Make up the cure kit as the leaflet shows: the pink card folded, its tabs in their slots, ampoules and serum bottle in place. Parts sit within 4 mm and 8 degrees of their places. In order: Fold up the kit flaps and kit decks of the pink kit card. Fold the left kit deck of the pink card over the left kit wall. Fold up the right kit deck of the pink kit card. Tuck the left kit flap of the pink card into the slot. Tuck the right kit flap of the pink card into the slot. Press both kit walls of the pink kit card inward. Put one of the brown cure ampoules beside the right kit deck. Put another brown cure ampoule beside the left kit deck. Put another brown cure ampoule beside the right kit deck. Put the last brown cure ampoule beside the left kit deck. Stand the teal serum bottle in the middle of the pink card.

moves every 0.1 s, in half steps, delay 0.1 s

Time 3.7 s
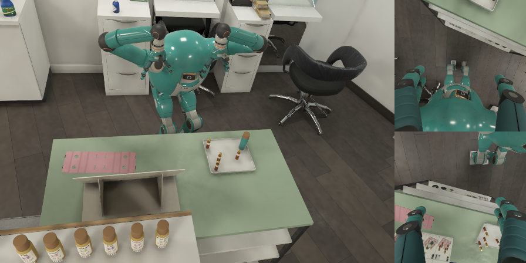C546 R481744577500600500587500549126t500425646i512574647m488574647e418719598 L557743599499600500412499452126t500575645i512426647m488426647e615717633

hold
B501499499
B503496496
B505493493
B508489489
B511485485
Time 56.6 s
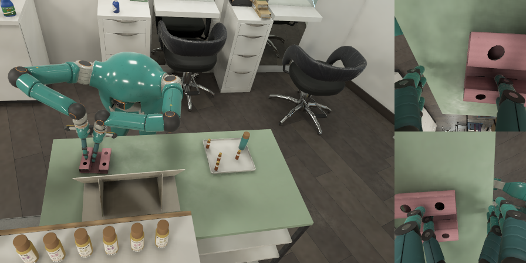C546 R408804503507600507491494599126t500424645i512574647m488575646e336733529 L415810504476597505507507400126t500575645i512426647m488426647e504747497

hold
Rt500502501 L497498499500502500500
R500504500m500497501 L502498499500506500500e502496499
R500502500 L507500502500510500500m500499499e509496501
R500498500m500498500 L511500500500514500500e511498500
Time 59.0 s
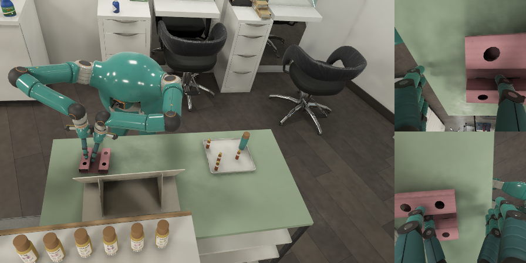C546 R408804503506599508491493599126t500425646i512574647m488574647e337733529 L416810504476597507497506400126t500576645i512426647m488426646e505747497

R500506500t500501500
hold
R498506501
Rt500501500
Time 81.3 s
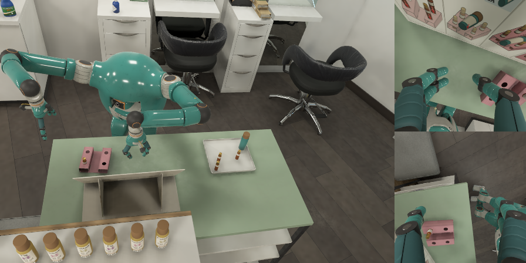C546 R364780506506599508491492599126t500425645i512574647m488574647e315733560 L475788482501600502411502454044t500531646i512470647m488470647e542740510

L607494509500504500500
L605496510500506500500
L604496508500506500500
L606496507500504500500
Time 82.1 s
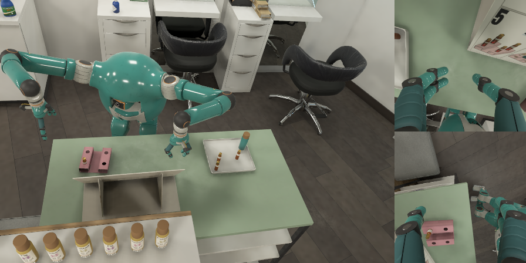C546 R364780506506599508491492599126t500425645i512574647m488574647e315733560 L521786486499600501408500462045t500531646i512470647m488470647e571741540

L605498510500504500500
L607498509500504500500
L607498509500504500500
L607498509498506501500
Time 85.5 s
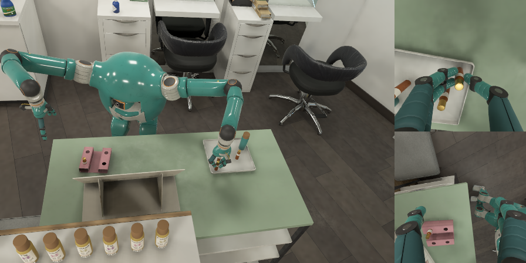C546 R364780506506599508491492599126t500425645i512574647m488574647e315733560 L567803487498600499405498468012t500515646i512489647m488484647e578741562

Li500505500
Lt500498499i500502499m500503499
Lt500493498i500504498m500507498
Lt500492498
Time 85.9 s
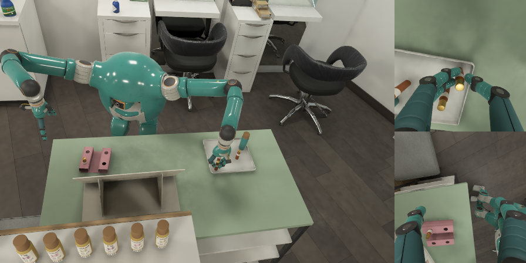C546 R364780506506599508491492599126t500425645i512574647m488574647e315733560 L567803487498600499405498468009t500515645i512494646m488485647e578741561

L500494500t500495499i500502499m500505499
L500482500t500495498i500502499m500506498
L494462500t500494497i500503498m500508497
L483442500t500493497i500504498
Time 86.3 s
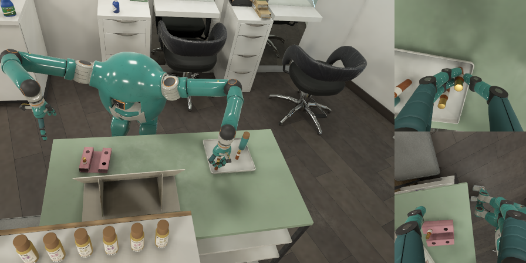C546 R364780506506599508491492599126t500425645i512574647m488574647e315733560 L567800487498600499405498468007t500514645i512495646m488485647e578741562

L456444498497500499500t500492497m500509496
L424464498495500498500m500510496
L400482498493500498500t500492497
L394492499493500498500t500492497m500511496
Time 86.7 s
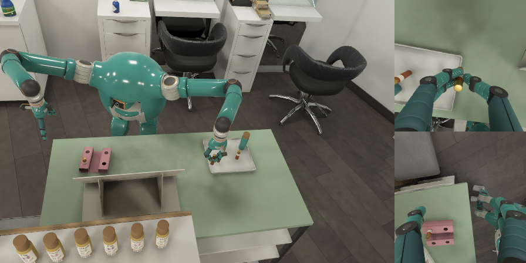C546 R364780506506599508491492599126t500425645i512574647m488574647e315733560 L551790487500600496405498468005t500513644i512497644m488485647e578741559

L394496499493500498500
L393498497493500498500t500491497m500512496
L393498497493500498500e481498445
L393496497494500500500t500491496
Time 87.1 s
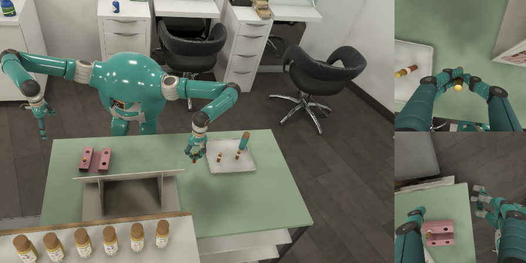C546 R364780506506599508491492599126t500425645i512574647m488574647e315733560 L528790487502600490405499468005t500512645i512497644m488485647e575741549

L394494499494500500500i500502500m500513495
L394498499493500498500
L394498499493500498500
L394496499493500498500e444492423
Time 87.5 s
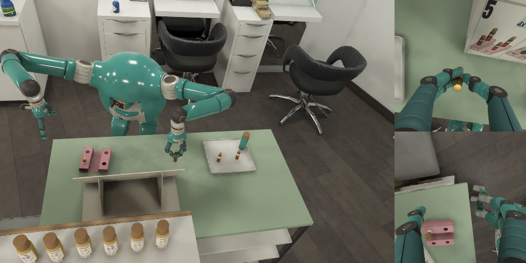C546 R364780506506599508491492599126t500425645i512574647m488574647e315733560 L505789487503599485405498468004t500512644i512497645m488485647e566741533

L394496499493500498500
L394496499493500498500
L394498499493500498500
L394498499493500498500e412488436
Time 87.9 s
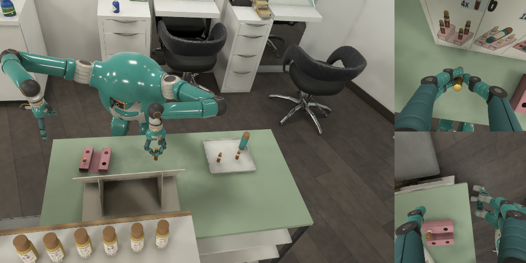C546 R364780506506599508491492599126t500425645i512574647m488574647e315733560 L482788486505598480405498468004t500512644i512497645m488485647e550739516

L394498499493500498500e406486442
L394496499493500498500e400488449
L394496499493500498500e399492456
L396498498493500498500e396492466
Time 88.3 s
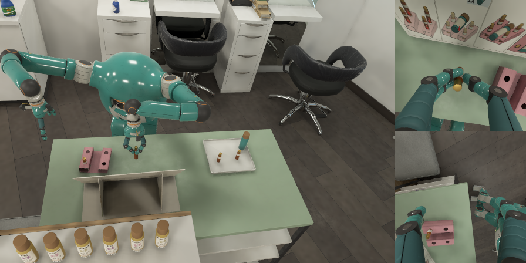C546 R364780506506599508491492599126t500425645i512574647m488574647e315733560 L461787486507597476405499468004t500512644i512497645m488485647e528736505

L394498499493500498500e395490475
L394496499491500499500e395490484
L403504500491500499500e401498490
L416518501494500500500t500490496m500515494e418506494
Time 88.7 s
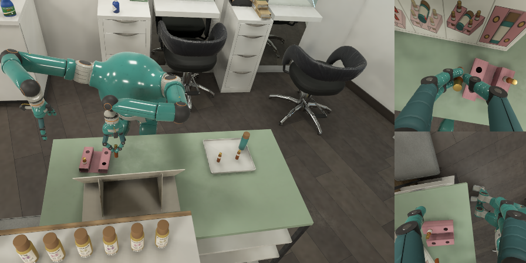C546 R364780506506599508491492599126t500425645i512574647m488574647e315734559 L436787485509595470405499468004t500512644i512497645m488485647e505735500

L442526499496502500500
L471526498
L491520499
L498510501
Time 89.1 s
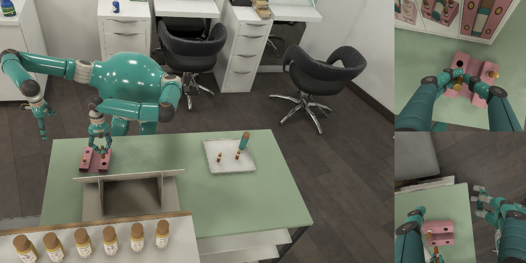C546 R364780506506599508491492599126t500425645i512574647m488574647e315733560 L427792485509595469405499468004t500512644i512497645m488485647e497737500

hold
hold
hold
L501502497
L503504492503500501500
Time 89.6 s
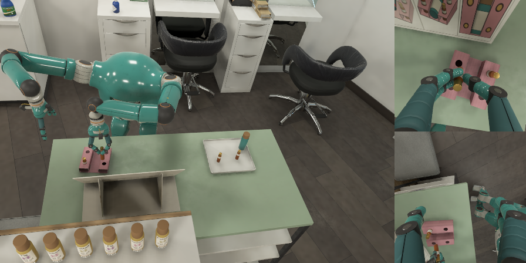C546 R364780506506599508491492599126t500425645i512574647m488574647e315733560 L427793485509595469405498468004t500512644i512497645m488485647e497738500

L504504490504500500500
L504504490504500500500
L503504490504500500500i500501500m500516493
L503504490504500500500
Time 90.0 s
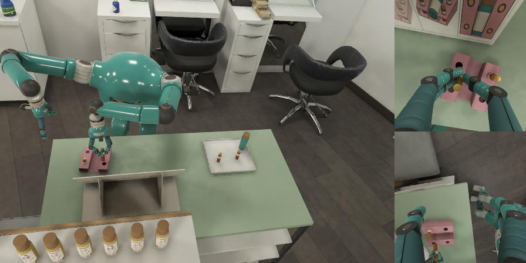C546 R364780506506599508491492599126t500425645i512574647m488574647e315733560 L428794483508596472405499468004t500512644i512497645m488485647e498739499

L503504490504500500500
L503504490504500500500
L504504490504500500500t500494498i500498501m500513495
L503506490504498499500
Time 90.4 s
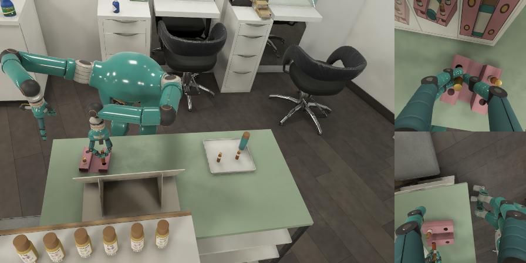C546 R364780506506599508491492599126t500425645i512574647m488574647e315733560 L429795481508596475405500468004t500512645i512497645m488485647e499740499

L500508496
L499508503t500493497
L498506507
L498504505503500503500
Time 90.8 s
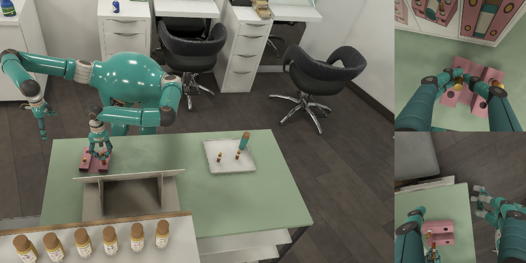C546 R364780506506599508491492599126t500425645i512574647m488574647e315733560 L429796481509597476405501468005t500513645i512497645m488485647e498741499

L501504497515502505500
L503504490523502508500
L504506488523500508500
L504506488520500507500
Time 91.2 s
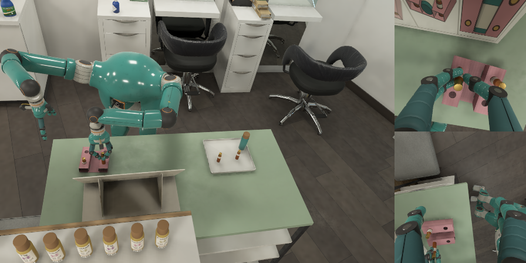C546 R364780506506599508491492599126t500425645i512574647m488574647e315733560 L429798480504599489405500468005t500513645i512497646m488485647e501744498

L504506490520500507500
L504508490519500505500
L503510490517500504500
L502510493513500506500
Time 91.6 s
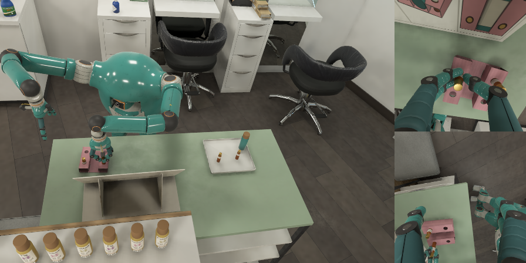C546 R364780506506599508491492599126t500425645i512574647m488574647e315733560 L430799478500600502405501469005t500513645i512497646m488485647e501748497

L500510496508500503500
L501510497
L500512500
L500512500
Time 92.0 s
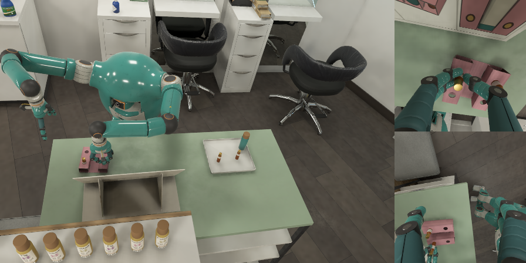C546 R364780506506599508491492599126t500425645i512574647m488574647e315733560 L430801477498600507405500469005t500513645i512497646m488485647e502750497

L500510500
L500510500
L500512500
L500512500
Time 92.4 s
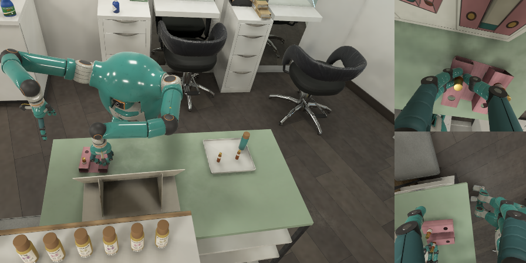C546 R364780506506599508491492599126t500425645i512574647m488574647e315733560 L430804477498600507405500469005t500512645i512497645m488485647e502751496

L500500500t500492496m500514494
Lt500491496i500500501
hold
hold
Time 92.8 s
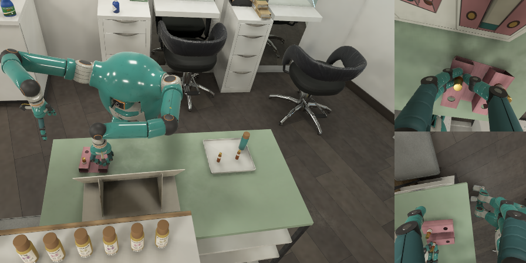C546 R364780506506599508491492599126t500425645i512574647m488574647e315733560 L430804477498600507405500468004t500512644i512497646m488485647e502751496

hold
hold
Lt500494498m500510496
Lt500498499m500503499
Lt500501500i500499500m500499500
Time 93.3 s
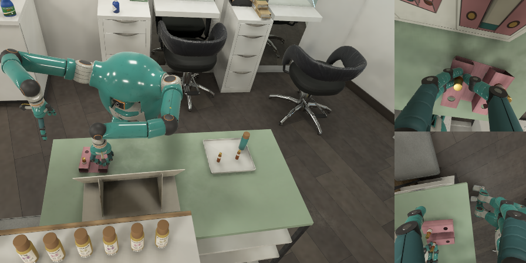C546 R364780506506599508491492599126t500425645i512574647m488574647e315733560 L430803477498600507405500468005t500513645i512497646m488485647e502751496

Lt500502500i500497500m500498500
Lt500503500i500496500m500497500
Lt500503500i500495501m500497500
Lt500503500
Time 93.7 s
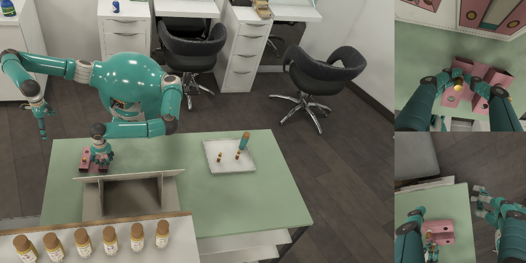C546 R364780506506599508491492599126t500425645i512574647m488574647e315733560 L430804477498600507405500469012t500516645i512494646m488481647e502751496

Li500496501m500500499
L500500500t500505500i500490501m500499500
L500496500t500507500i500479500m500496500
L500488500t500503500i500480500m500498500
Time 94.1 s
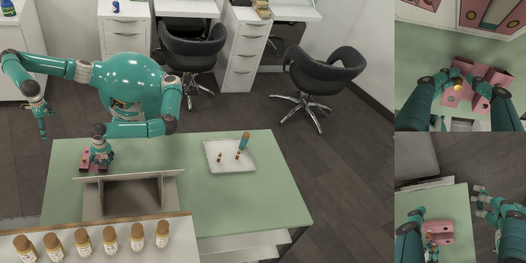C546 R364780506506599508491492599126t500425645i512574647m488574647e315733560 L430803477498600507405500469021t500521645i512486646m488480647e502751496

L502468499t500508501i500482500m500493500
L512452502t500505501i500494501m500495500
L542452507t500507500i500497500m500493500
L572464513
